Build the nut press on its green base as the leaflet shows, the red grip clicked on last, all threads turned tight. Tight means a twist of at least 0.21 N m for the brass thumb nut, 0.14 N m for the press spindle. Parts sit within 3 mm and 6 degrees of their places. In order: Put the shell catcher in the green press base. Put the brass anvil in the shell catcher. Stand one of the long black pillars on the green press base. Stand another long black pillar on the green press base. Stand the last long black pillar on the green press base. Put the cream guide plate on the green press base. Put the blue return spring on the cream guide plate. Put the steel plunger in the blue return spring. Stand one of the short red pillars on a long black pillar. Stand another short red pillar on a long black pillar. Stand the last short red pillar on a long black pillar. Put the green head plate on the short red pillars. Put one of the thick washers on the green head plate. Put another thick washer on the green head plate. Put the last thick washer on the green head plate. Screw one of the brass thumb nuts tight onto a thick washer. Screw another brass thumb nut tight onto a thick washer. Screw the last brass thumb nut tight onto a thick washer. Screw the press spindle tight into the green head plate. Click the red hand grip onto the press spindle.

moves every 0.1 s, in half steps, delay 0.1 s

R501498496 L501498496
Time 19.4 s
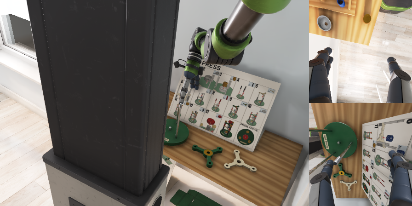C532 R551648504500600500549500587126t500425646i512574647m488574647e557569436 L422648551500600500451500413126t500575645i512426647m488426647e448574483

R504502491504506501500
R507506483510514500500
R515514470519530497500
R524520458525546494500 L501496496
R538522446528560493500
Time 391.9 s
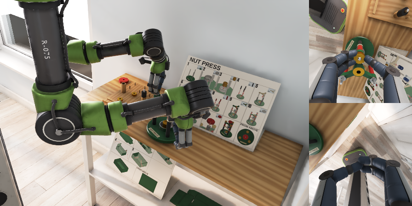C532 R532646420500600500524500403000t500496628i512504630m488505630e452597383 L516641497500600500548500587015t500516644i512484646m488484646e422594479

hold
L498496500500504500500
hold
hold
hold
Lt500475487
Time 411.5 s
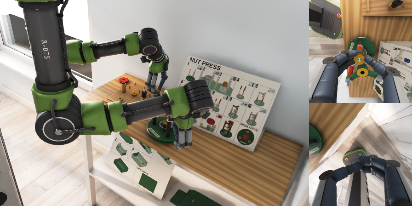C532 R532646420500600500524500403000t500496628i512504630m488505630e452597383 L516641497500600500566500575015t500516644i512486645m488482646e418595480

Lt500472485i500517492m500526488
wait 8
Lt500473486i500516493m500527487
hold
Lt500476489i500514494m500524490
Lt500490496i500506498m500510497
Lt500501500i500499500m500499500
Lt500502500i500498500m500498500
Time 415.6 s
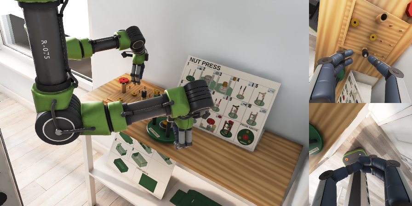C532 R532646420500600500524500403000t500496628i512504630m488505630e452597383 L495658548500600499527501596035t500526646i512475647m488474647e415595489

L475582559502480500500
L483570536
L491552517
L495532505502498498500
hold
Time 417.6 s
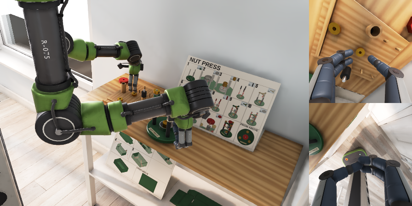C532 R532646420500600500524500403000t500496628i512504630m488505630e452597383 L491675558501600500516500599035t500526646i512475647m488474647e420593494

L498542500
L498538500
L498528500
L498516500
hold
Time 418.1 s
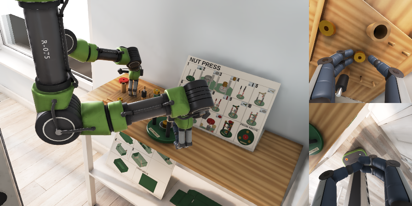C532 R532646420500600500524500403000t500496628i512504630m488505630e452597383 L491683558500600500516500599035t500526646i512475647m488474647e422592496

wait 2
Lt500498500i500502500m500502500
Lt500495500i500506500m500505500
Lt500495500m500505500
Lt500495500i500506500m500505500
Lt500495500i500506500m500505500
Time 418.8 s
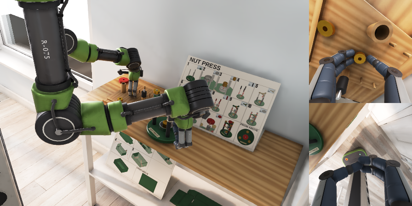C532 R532646420500600500524500403000t500496628i512504630m488505630e452597383 L491684558501600500516500599027t500523646i512479647m488478647e423592496

Lt500495500i500506500m500505500
Lt500499500i500501500m500505500
Lt500498500i500503499m500501500
Lt500492497i500507497m500505498
Lt500486495i500511496m500508497
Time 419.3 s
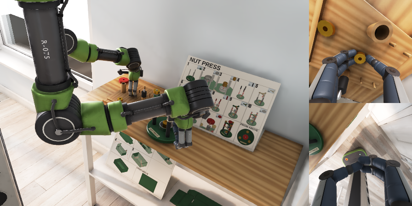C532 R532646420500600500524500403000t500496628i512504630m488505630e452597383 L491684558501600500516500599021t500520646i512482647m488482647e423592496

hold
L500484498m500509497
L501464496t500489496
L504436487500498500500
L511410473500494502500
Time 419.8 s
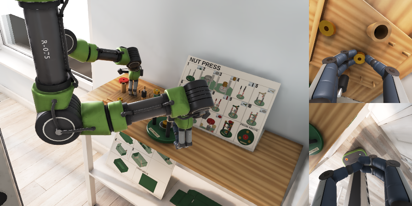C532 R532646420500600500524500403000t500496628i512504630m488505630e452597383 L491682558501600500516500599018t500518645i512483647m488483647e422592495

L522394455500490502500i500511497
L531388439498488502500t500487495i500512496m500511496
L544392426498486500500t500485494i500513495m500512495
L551398420498484500500t500484493i500514495m500513495
L560406415500482500500
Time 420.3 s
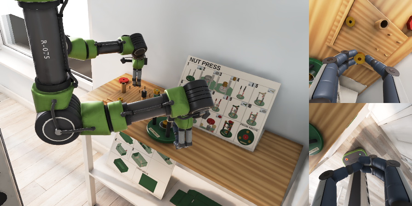C532 R532646420500600500524500403000t500496628i512504630m488505630e452597383 L496662549500600500510500600017t500517645i512483647m488483647e419594490

L566410412500482500500
L571416409498482500500t500485494
L575420410498482500500
L577426408498482500500
L579430408500480502500
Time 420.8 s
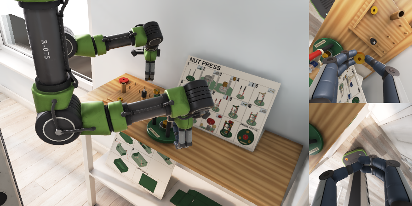C532 R532646420500600500524500403000t500496628i512504630m488505630e452597383 L510644531501600500497500600017t500517645i512483647m488483646e427592488

L581432409500480502500
L584436407500480500500
L586440408500480500500t500488496i500511496m500510496
L588448406500480500500t500490497i500510497m500509497
L580464415500482500500
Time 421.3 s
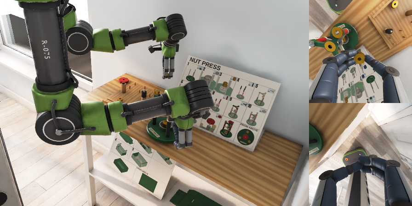C532 R532646420500600500524500403000t500496628i512504630m488505630e452597383 L527630512500600500483500599017t500517645i512483647m488483646e445584484

L568484425500486500500t500489496
L546504447500490500500
L526520470
L508522489
hold
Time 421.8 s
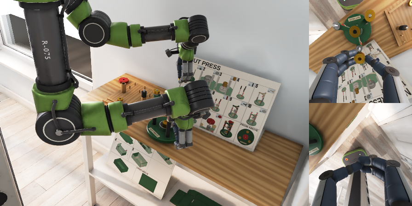C532 R532646419500600501524500403000t500496628i512504630m488505630e452597383 L541627498500600501473499596017t500518645i512483647m488483646e459575480

hold
hold
hold
hold
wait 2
L496498501
